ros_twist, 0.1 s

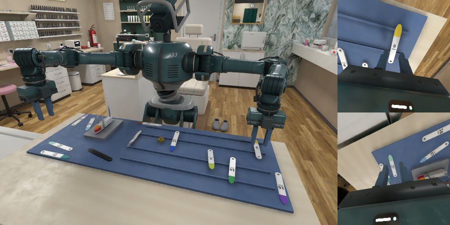R 577 -311 126, -1 0 -100, -99 14 1, 30. L 430 465 55, 0 0 -100, 0 100 0, 30. Base. Camera 1073 310 442, -87 -25 -43, -27 96 0

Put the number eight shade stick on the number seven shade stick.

right_twist: {linear: {x: 0.000, y: 0.000, z: 0.000}, angular: {x: 0.00, y: 0.00, z: 0.00}}
right_gripper: {position: 0.030}
left_twist: {linear: {x: 0.004, y: -0.003, z: -0.064}, angular: {x: 0.01, y: -0.04, z: -0.04}}
left_gripper: {position: 0.030}
cmd_vel: {linear: {x: 0.000, y: 0.000}, angular: {z: 0.00}}
